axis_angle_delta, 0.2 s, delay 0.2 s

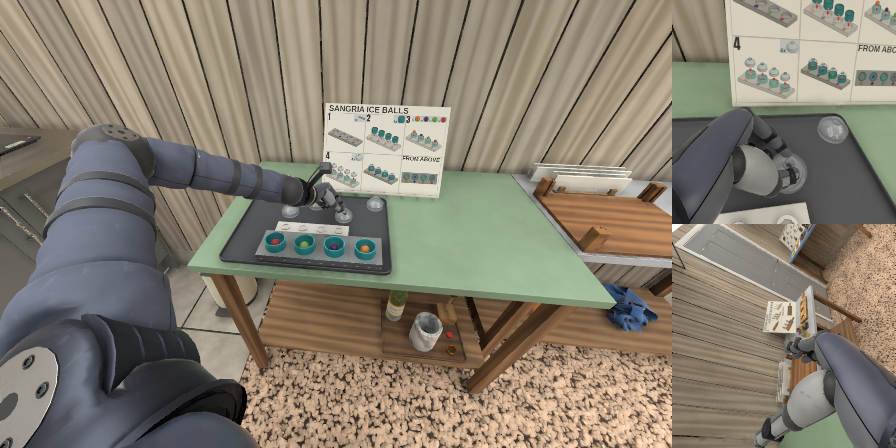R 420 -356 496, 89 45 7, 45 -85 -29, 96, tips 15 -12 123, 21 106 124, 4 106 125, -13 107 122, -28 104 102. L 644 379 49, 40 -53 -75, -79 -61 0, 6, tips 15 -31 125, 16 -59 127, 7 -44 71, -10 -40 64, -21 -39 57. Base. Head 34 41. Camera 119 47 516, 63 43 -65, 56 -83 0

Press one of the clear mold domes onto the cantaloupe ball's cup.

right position: 0.1 0.0 0.0; rotation: 0.04 -1.00 -0.03 0.1; thumb: 0.0 0.0 0.0; index: 0.0 0.0 0.0; ring: 0.0 0.0 0.0
left position: -0.1 -0.1 1.5; gripper: 0.0; thumb: 0.1 -1.6 -0.5; index: 0.3 1.6 -0.5; middle: 0.0 0.0 -0.5; ring: 0.0 0.0 -0.5; little: 0.0 0.0 -0.3
base: 0.0 0.0 0.0
